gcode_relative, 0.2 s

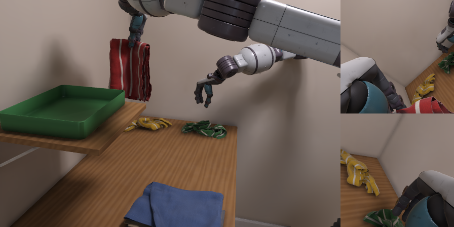R 622 -521 212, 6 -6 -100, 69 -72 9, 40, tips 21 28 153, 30 88 155, 6 88 154. L 868 -132 544, 22 -12 -97, 1 99 -12, 0, tips 20 -43 154, 31 -63 155, 6 -64 156. Base. Camera 468 974 669, 20 -92 -33, -97 -23 4

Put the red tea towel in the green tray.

T1 G91 G1 X0.0 Y0.0 Z0.0 A0.0 B0.0 C0.0 S39.8
T2 G91 G1 X10.2 Y10.0 Z10.9 A-0.5 B0.1 C0.4 S0.4
